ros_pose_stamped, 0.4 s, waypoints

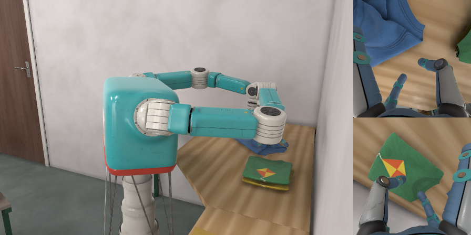R 490 -135 137, 0 -1 -100, 71 70 -1, 35, tips 0 -24 124, 97 0 108, 0 24 123, -96 0 108. L 564 77 102, 1 5 -100, 34 -94 -4, 35, tips 0 24 124, 96 0 108, 0 -24 123, -95 0 109. Base. Camera -127 -1104 564, 25 93 -28, 97 -26 0
right_pose: {position: {x: 0.4899, y: -0.1348, z: 0.1367}, orientation: {x: 0.385, y: 0.923, z: -0.006, w: 0.000}}
right_gripper: {position: 0.0345}
right_thumb: {thumb_x: 0.0000, thumb_y: -0.0242, thumb_z: 0.1237}
right_index: {index_x: 0.0965, index_y: 0.0000, index_z: 0.1082}
right_middle: {middle_x: 0.0000, middle_y: 0.0238, middle_z: 0.1234}
right_ring: {ring_x: -0.0963, ring_y: 0.0000, ring_z: 0.1085}
left_pose: {position: {x: 0.5645, y: 0.0774, z: 0.1016}, orientation: {x: -0.985, y: -0.172, z: -0.007, w: 0.022}}
left_gripper: {position: 0.0347}
left_thumb: {thumb_x: 0.0000, thumb_y: 0.0238, thumb_z: 0.1236}
left_index: {index_x: 0.0962, index_y: 0.0000, index_z: 0.1083}
left_middle: {middle_x: 0.0000, middle_y: -0.0243, middle_z: 0.1234}
left_ring: {ring_x: -0.0953, ring_y: 0.0000, ring_z: 0.1094}
base: {forward: 0.0000, left: 0.0000, turn_left: 0.000}

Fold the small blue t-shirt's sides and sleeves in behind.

right_pose: {position: {x: 0.4899, y: -0.1350, z: 0.1366}, orientation: {x: 0.386, y: 0.923, z: -0.006, w: 0.000}}
right_gripper: {position: 0.0346}
right_index: {index_x: 0.0969, index_y: 0.0000, index_z: 0.1080}
right_ring: {ring_x: -0.0957, ring_y: 0.0000, ring_z: 0.1087}
left_pose: {position: {x: 0.5849, y: 0.0570, z: 0.0589}, orientation: {x: -0.998, y: 0.050, z: -0.007, w: 0.042}}
left_gripper: {position: 0.0343}
left_index: {index_x: 0.0955, index_y: 0.0000, index_z: 0.1082}
left_middle: {middle_x: 0.0000, middle_y: -0.0238, middle_z: 0.1234}
left_ring: {ring_x: -0.0965, ring_y: 0.0000, ring_z: 0.1087}
